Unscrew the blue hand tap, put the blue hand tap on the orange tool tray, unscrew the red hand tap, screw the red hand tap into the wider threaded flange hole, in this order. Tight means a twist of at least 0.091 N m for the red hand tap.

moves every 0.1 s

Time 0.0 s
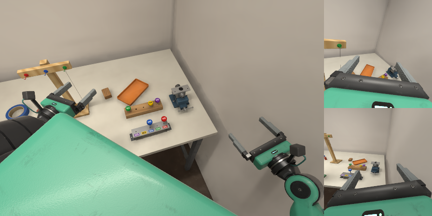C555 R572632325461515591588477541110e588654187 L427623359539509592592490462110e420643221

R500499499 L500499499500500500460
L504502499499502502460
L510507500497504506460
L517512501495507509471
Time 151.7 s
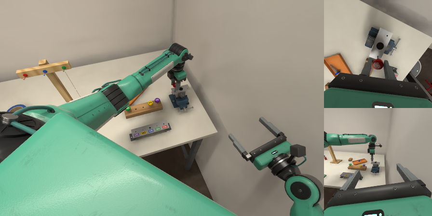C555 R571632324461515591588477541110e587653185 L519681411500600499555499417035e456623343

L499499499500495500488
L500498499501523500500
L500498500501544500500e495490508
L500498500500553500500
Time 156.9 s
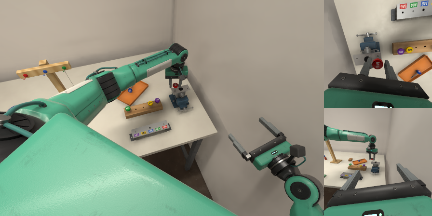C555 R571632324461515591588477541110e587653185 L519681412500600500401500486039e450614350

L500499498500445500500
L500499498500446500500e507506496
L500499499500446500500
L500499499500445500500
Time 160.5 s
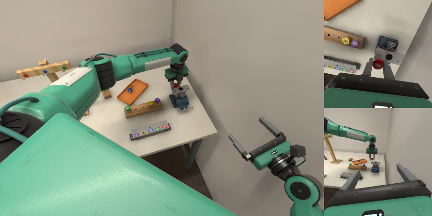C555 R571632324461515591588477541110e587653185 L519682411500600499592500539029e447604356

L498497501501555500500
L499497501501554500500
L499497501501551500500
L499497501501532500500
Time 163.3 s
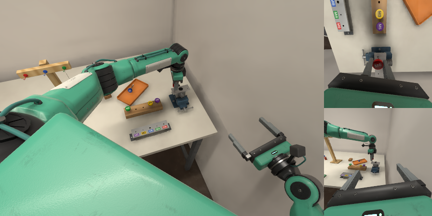C555 R571632324461515591588477541110e588653186 L519682411500600499493501600029e448608354

L500499500501539499500
L499499500500547499500e500492504
L499499500501548500500
L499498500501548500500
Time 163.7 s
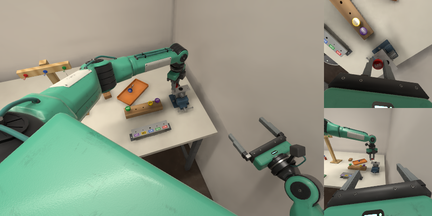C555 R571632324461515591588477541110e587653186 L519682411500600500560500580029e448606355

L499498500501548500500
L499498500501548500500
L499498500501549500500
L499498500500549500500e502492503
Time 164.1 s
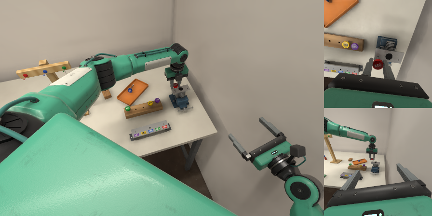C555 R571632324461515591588477541110e587653185 L519682411500600500598500520029e447604356

L499498499500548500500
L500498499500548499500
L499498498500545499500
L499498498500529500504
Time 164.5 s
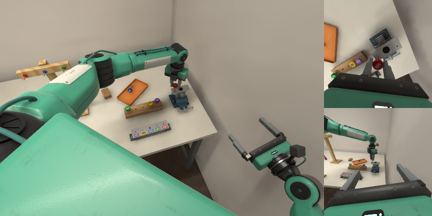C555 R571632324461515591588477541110e587653185 L519682411500600499589500455029e447601357

L498499499501510500500
hold
L498499499500501500504
hold
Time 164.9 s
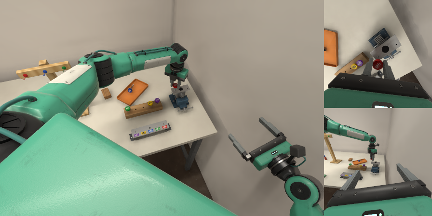C555 R571632324461515591588477541110e587653185 L519682412500600500587500451029e447601357

hold
L498499499500500501521
hold
hold
hold
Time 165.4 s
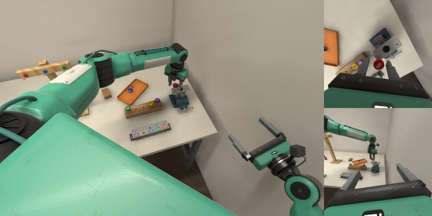C555 R571632324461515591588477541110e587653185 L519682412500600500587500451050e447601357

L501497498500499499520
L501489498501499499500
L499481498503499498500
L499478499508497495500
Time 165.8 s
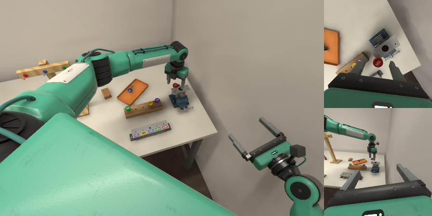C555 R571632324461515591588477541110e587653185 L519678411501600502588500452070e444600357

L499480499511495493500e473493501
L499482497513494492500
L498482494513494491500
L497484491513495491500
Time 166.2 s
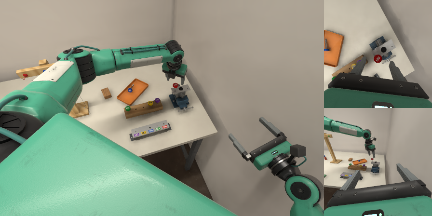C555 R571632324461515591588477541110e588653185 L519669410512597521591497459070e430597357

L496485490513495491500
L494487489513495491500
L494488488513494491500
L494489487513494492500
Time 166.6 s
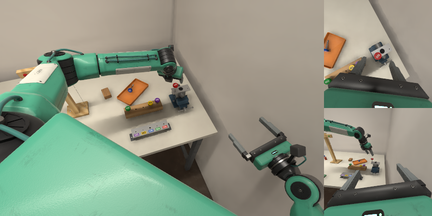C555 R571632324461515591588477541110e588653186 L517663406522589541594492466070e418598353

L494490486513495492500
L493490486513495491500
L493490487513495491500
L495492489511496493500
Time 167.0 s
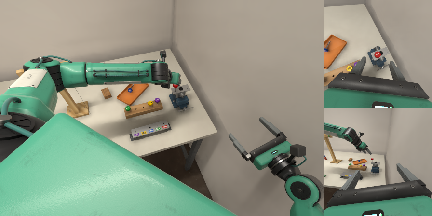C555 R571632324461515591588477541110e588653186 L514659400529575559595486471070e408600348

L497494492507497495500
L498497495504498498500
hold
hold
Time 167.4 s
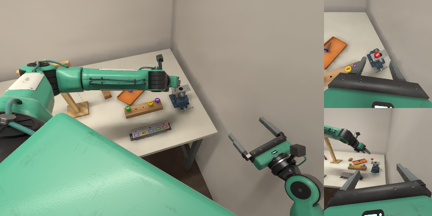C555 R571632324461515591588477541110e588653186 L513658398531570565595484473070e406602346

hold
hold
hold
hold
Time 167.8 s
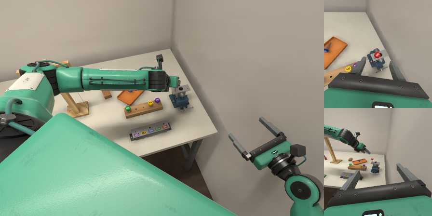C555 R571632324461515591588477541110e588653186 L513658398530570565595484473070e406601346

hold
hold
hold
hold
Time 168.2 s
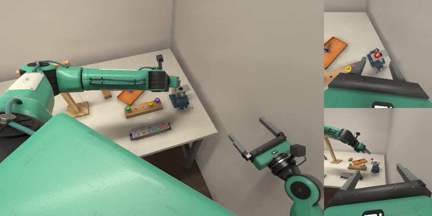C555 R571632324461515591588477541110e588653186 L513658398530570565595484473070e406601346

done
